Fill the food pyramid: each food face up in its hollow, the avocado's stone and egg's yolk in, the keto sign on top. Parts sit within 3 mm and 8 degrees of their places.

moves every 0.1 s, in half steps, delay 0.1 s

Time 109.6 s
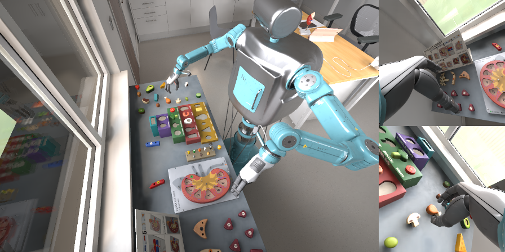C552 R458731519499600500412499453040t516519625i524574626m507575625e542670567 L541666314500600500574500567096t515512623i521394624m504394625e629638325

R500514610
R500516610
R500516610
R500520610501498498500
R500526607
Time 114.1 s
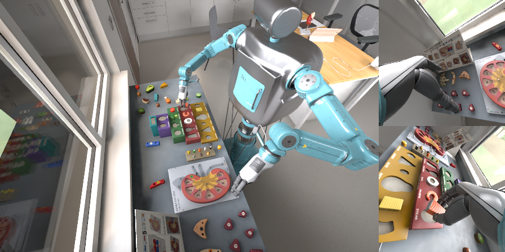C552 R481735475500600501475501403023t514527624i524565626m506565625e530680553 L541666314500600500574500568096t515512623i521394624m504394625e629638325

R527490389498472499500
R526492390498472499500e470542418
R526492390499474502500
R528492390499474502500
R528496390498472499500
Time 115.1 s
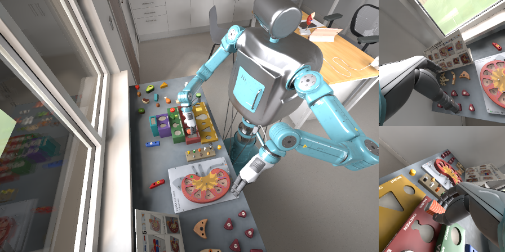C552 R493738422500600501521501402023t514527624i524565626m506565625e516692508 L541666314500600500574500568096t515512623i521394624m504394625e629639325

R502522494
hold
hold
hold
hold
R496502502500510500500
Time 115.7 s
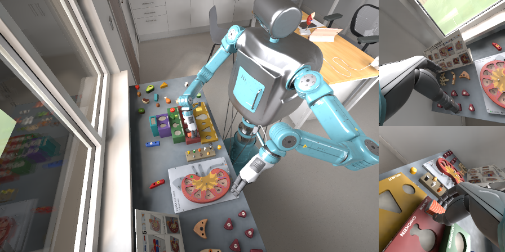C552 R494741421499600500522500402023t514527624i524565626m506565625e517692507 L541666314500600500574500568096t515512623i521394624m504394625e629639325

R493504502500518500500
R496504499
R498506499500504500500
R500508500
R500508500
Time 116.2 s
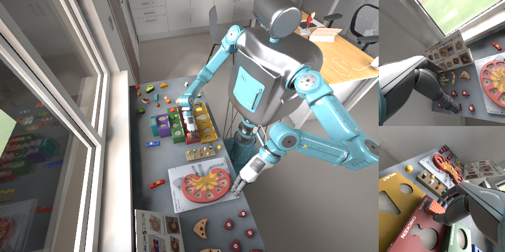C552 R493743421499600500514500401023t514527624i524565626m506565625e518693508 L541666314500600500574500568096t515512623i521394624m504394625e629639325

R500508500
R500508500
hold
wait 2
R500502500t502506499i500496499m500498499
R500504500t500499500i500499500m500499500
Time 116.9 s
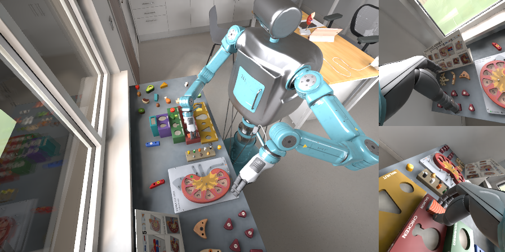C552 R493744421499600500514500401023t514527624i524565626m506565625e519693508 L541666314500600500574500568096t515512623i521394624m504394625e629639325

R500502500i500501500m500501500
Rt500499500i500502500m500502500
R500500500t500499500i500503500m500503500
R500496500t500498500i500504500m500503500
R500484500498500499500t500494500i500509500m500506500
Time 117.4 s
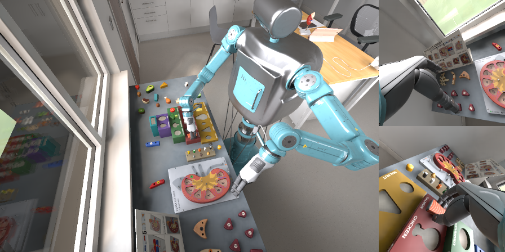C552 R493744421499600500514500401028t514524625i524567626m507567625e519693508 L541666314500600500574500568096t515512623i521394624m504394625e629639325

R500468503t501496500i500506500
R496454518501506498500i500503500
R493450538501514498500t501500500
R492462568500522500500
R491480592500530500500
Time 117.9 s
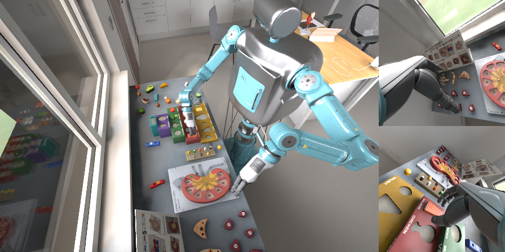C552 R492734427500600500507500400037t515520625i524573626m507572625e518692517 L541666314500600500574500567096t515512623i521394624m504394625e629639325

R489494604500534500500e541496596
R490504607500536500500
R488510608501536498500
R487512607501536498500
R487510607500536500500
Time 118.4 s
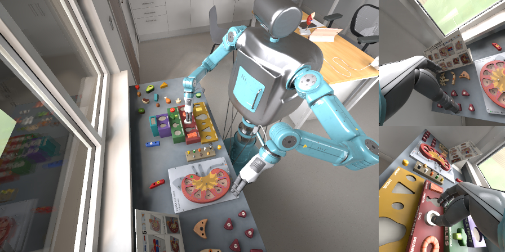C552 R489733455501600500475500403037t515521625i524573626m507572625e530688543 L541666314500600500574500567096t515512623i521394624m504394625e629638325

R490510607500536500500
R490512607502536501500e555466569
R487512607503536500500e558468559
R487510607501536498500
R488512605500536500500
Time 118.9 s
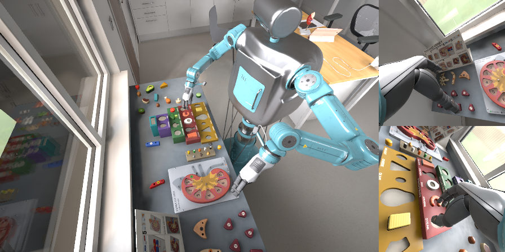C552 R486736484501600500444500417037t515521625i524573626m507572625e545679561 L541666314500600500574500567096t515512623i521394624m504394625e629638325

R490516607502536501500
R489522604503534500500
R491532595503532500500
R492540581500528500500
R495542552500518500500
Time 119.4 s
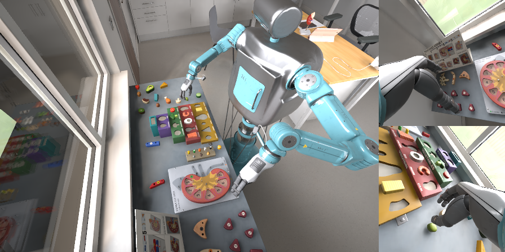C552 R483742511501600500421500439037t515521625i524573626m507572625e558673567 L541666314500600500574500568096t515512623i521394624m504394625e629638325

R497536526502508501500
R498520509
hold
hold
hold
hold
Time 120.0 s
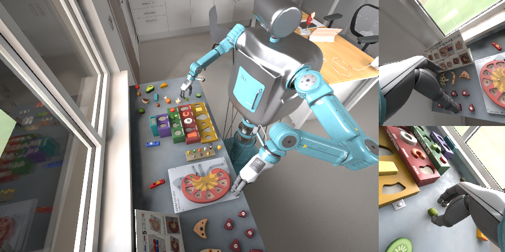C552 R482748516500600500418500443037t515521625i524573626m507572625e559675566 L541666314500600500574500568096t515512623i521394624m504394625e629638325

R498510499500502500500t500506500i500493500m500496501
R500518497
R498518499t500506500i500493500m500495500
R500516500t500505500i500493500m500494500
R500516500t500505500i500493500m500494500
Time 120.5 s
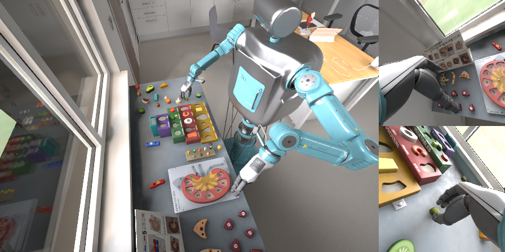C552 R482752516500600500417500444024t515527625i524565626m507567626e559677564 L541666314500600500574500568096t515512623i521394624m504394625e629638325

R500514500t500505500i500493500m500494500
R500508500t500505500i500493500m500494500
R500504500t500500499i499498499m500494499
Rt500502499i499496499m500499499
Rt500507498i499495498m500498498
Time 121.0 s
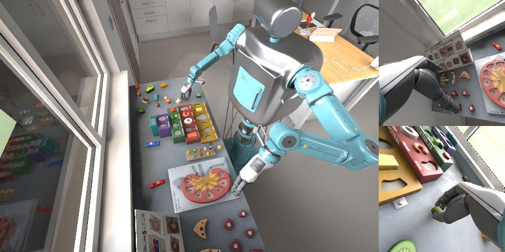C552 R482754516500600500417500444016t515529625i524559626m507560626e558677564 L541666314500600500574500568096t515512623i521394624m504394625e629638325

Rt501512497i499494498m500498498
R500498500t501514497i499494498m499496499
R500486500
R501470496500498500500i499493498
R510454477500490500500m500495498
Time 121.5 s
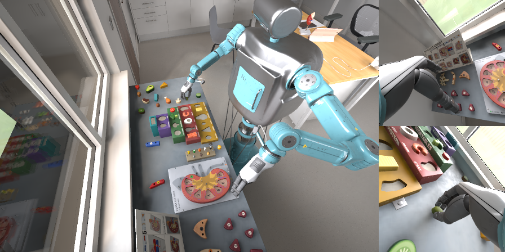C552 R482751515500600500417500444014t514531625i525559626m506561626e559676565 L541666314500600500574500568096t515512623i521394624m504394625e629638325

R519446459500478500500t502511497
R531454435500464500500
R539466416500456500500e464488507
R543480407498452499500e455500495
R543488404498450499500
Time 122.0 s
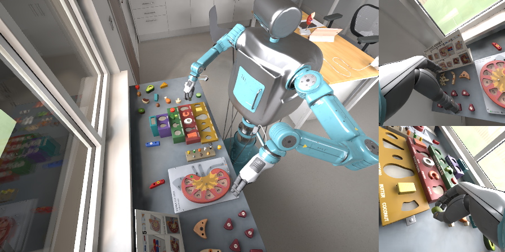C552 R491740497500600500440500420013t515531625i525559626m506561626e552672567 L541666314500600500574500568096t515512623i521394624m504394625e629639325

R544494402498448499500
R544496402500448500500
R544496402498450499500
R544496402498450499500
R546500404498448499500e461548433
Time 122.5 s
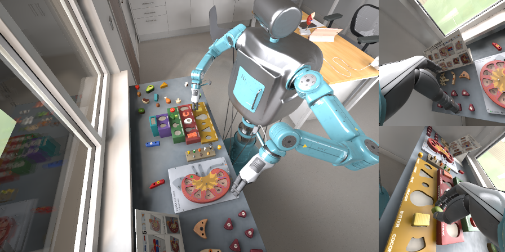C552 R503739471500600500483500401013t515531625i525559626m506561625e537680558 L541666314500600500574500568096t515512623i521394624m504394625e629638325

R544506405498450499500e467550426
R540516414498456499500e470546425
R531526428500462500500
R520532455500476500500
R510532480498490499500
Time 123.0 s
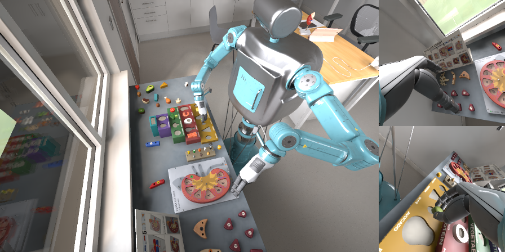C552 R512744451500600501520501402013t515531625i525559626m506561625e530690540 L541666314500600500574500568096t515512623i521394624m504394625e629639325

R504520495
R500506500
hold
hold
R500500500
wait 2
R502502501500504500500
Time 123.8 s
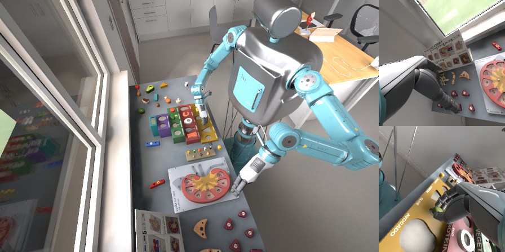C552 R512747450501600500521500402013t515531625i525559626m506561625e531691539 L541666314500600500574500568096t515512623i521394624m504394625e629638325

R502506501500510500500
R502506501t503512497
R500506500
R500508500
R500510500
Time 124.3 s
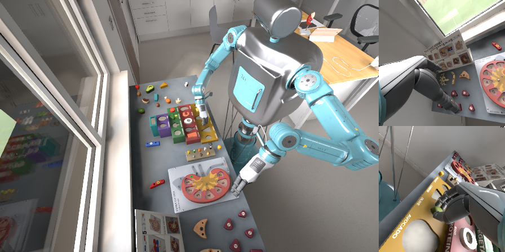C552 R513748450501600500517500401013t516531625i525559626m506561625e533692539 L541666314500600500574500568096t515512623i521394624m504394625e629638325

R500510500
R500508500
hold
Ri497492497
hold
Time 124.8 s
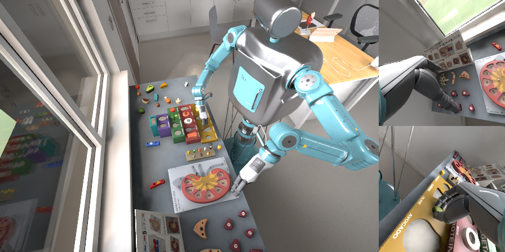C552 R513750450501600500517500401013t516531625i525559626m506561625e533692539 L541666314500600500574500568096t515512623i521394624m504394625e629638325

hold
R500502500t501506499i500496499m500498499
Rt500501500i501500500m500501500
Rt500499500i501501500
Rt500498500i500502500m500502500
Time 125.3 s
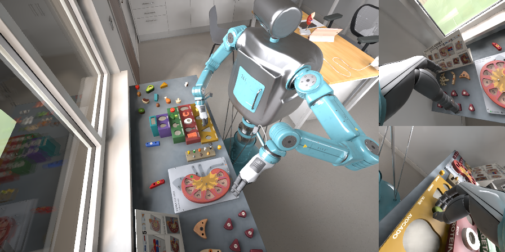C552 R513750450501600500517500401016t515530625i525560626m506562626e533692539 L541666314500600500574500568096t515512623i521394624m504394625e629638325

R500500503t500498500i500502500m500502500
R502496501t500497500i500503500m500503500
R500482500500500503500t500492500i500511500m500508500
R498466503500502503500i499511500m500509500
R493454522500512500500
